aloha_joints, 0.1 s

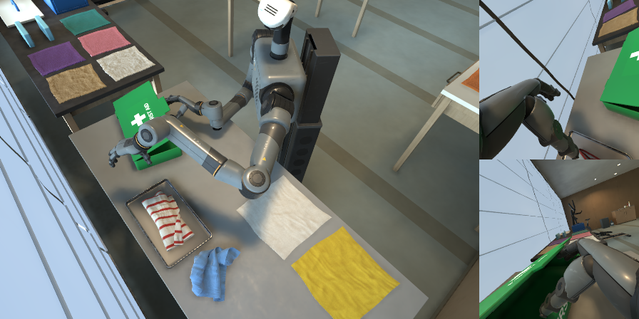R joints 3 12 -53 108 -67 -80 135, 517 -42 115, 86 20 -46, 37 -88 30, 95, tips 17 -11 122, 28 95 126, 6 105 125, -18 105 121. L joints 28 72 -16 115 62 -70 30, 608 315 222, 8 -2 -100, -98 16 -9, 96, tips 17 13 122, 29 -104 124, 6 -107 125, -18 -107 121. Torso joints 630. Base. Camera 293 1003 1106, -7 -60 -80, -100 7 3
[0.497, 1.265, -0.281, 2.010, 1.078, -1.215, 0.532, 1.00, 0.017, 0.013, 0.122, 0.029, -0.104, 0.124, 0.006, -0.107, 0.125, -0.018, -0.107, 0.121, 0.058, 0.208, -0.922, 1.892, -1.170, -1.404, 2.362, 0.99, 0.017, -0.011, 0.122, 0.028, 0.095, 0.126, 0.006, 0.105, 0.125, -0.018, 0.105, 0.121, 0.630, 0.000, 0.000, 0.000]

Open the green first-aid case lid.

[0.563, 1.241, -0.296, 1.939, 1.164, -1.201, 0.375, 1.00, 0.017, 0.013, 0.122, 0.029, -0.105, 0.124, 0.006, -0.106, 0.125, -0.018, -0.106, 0.121, 0.135, 0.228, -0.935, 1.901, -1.115, -1.428, 2.346, 0.99, 0.017, -0.011, 0.123, 0.028, 0.096, 0.126, 0.006, 0.106, 0.125, -0.018, 0.105, 0.121, 0.631, 0.000, 0.000, 0.000]
